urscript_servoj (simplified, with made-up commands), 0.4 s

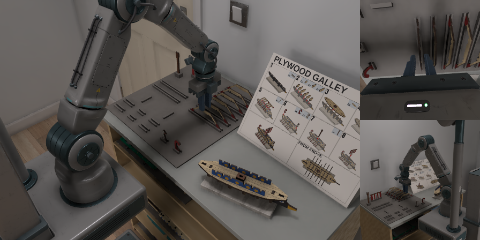R joints -4 30 -5 109 4 42 89, 543 1 78, 0 0 -100, 100 -4 0, 20. Torso joints 528. Base. Camera -158 -674 840, 50 58 -65, 73 -68 -5
servoj([-0.0709, 0.5260, -0.0878, 1.8937, 0.0651, 0.7257, 1.5549])
rq_move(209)
set_torso([0.528])
set_base([0.000, 0.000, 0.0000])

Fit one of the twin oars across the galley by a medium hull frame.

servoj([-0.0736, 0.5398, -0.0901, 1.8937, 0.0677, 0.7135, 1.5616])
set_base([0.000, 0.000, -0.0005])
